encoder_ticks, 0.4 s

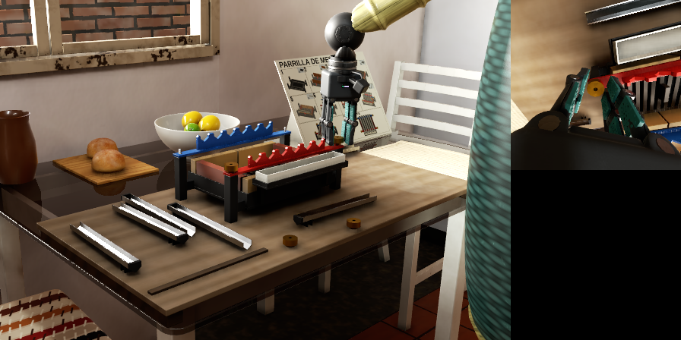R joints 138 51 20 108 -68 -56 -112, 688 -429 165, 1 1 -100, 59 81 1, 34. Torso joints 625. Base. Camera -75 756 515, 62 -73 -30, -76 -65 2
3615,2628,2280,3272,1275,1412,779,34,625,0,0,2048

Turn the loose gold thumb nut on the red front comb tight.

3589,2665,2333,3273,1236,1370,311,34,626,0,0,2048
